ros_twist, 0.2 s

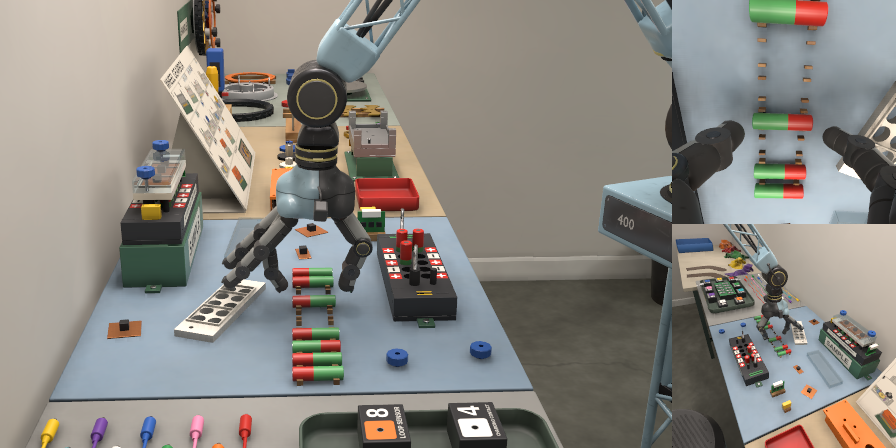R 628 -198 48, 2 -1 -100, 94 -35 3, 74, tips 0 -50 176, 30 121 160, 0 48 178, -30 125 157. Camera 1043 862 558, -37 -86 -35, -92 39 0

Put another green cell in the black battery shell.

twist: {linear: {x: 0.000, y: -0.001, z: -0.036}, angular: {x: -0.01, y: 0.06, z: -0.05}}
gripper: {position: 0.075}
thumb: {thumb_x: 0.000, thumb_y: 0.000, thumb_z: 0.000}
index: {index_x: 0.000, index_y: 0.000, index_z: 0.000}
middle: {middle_x: 0.000, middle_y: 0.000, middle_z: 0.000}
ring: {ring_x: 0.000, ring_y: 0.000, ring_z: 0.000}
